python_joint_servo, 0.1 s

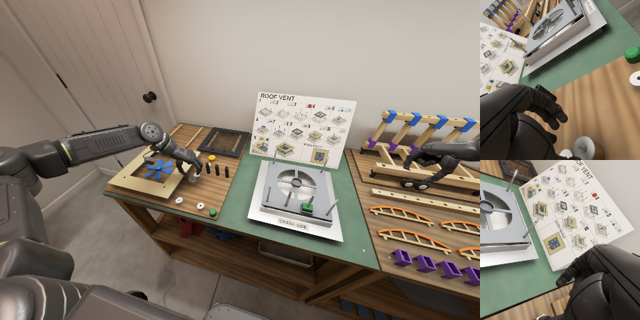R joints 105 72 -95 91 106 -64 -18, 540 -362 226, -1 0 -100, 81 58 0, 24, tips 13 14 105, 13 65 106, 5 37 62, -8 33 56, -18 32 50. L joints 94 71 -108 93 123 -54 -60, 496 320 81, 0 0 -100, -38 92 0, 40, tips 13 -13 104, 20 -66 105, 6 -66 105, -9 -34 56, -18 -33 50. Torso joints 725. Base. Camera 134 22 541, 71 19 -68, 26 -97 0
right.servo_j([1.839, 1.265, -1.661, 1.591, 1.854, -1.121, -0.321])
right.gripper.move(0.024)
right.move_thumb(0.013, 0.014, 0.105)
right.move_index(0.013, 0.065, 0.106)
right.move_middle(0.005, 0.037, 0.062)
right.move_ring(-0.008, 0.033, 0.056)
right.move_little(-0.018, 0.032, 0.050)
left.servo_j([1.648, 1.246, -1.878, 1.628, 2.150, -0.935, -1.050])
left.gripper.move(0.040)
left.move_thumb(0.013, -0.013, 0.104)
left.move_index(0.020, -0.066, 0.105)
left.move_middle(0.006, -0.066, 0.105)
left.move_ring(-0.009, -0.034, 0.056)
left.move_little(-0.018, -0.033, 0.050)
torso.move(0.725)
base.move(0.000, 0.000, 0.000)

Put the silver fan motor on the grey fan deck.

right.move_thumb(0.013, 0.013, 0.105)
right.move_index(0.013, 0.064, 0.106)
right.move_ring(-0.009, 0.034, 0.055)
right.move_little(-0.018, 0.033, 0.050)
left.servo_j([1.567, 1.224, -1.884, 1.595, 2.166, -0.869, -1.112])
left.move_thumb(0.012, -0.013, 0.104)
left.move_index(0.020, -0.065, 0.105)
left.move_ring(-0.009, -0.034, 0.055)
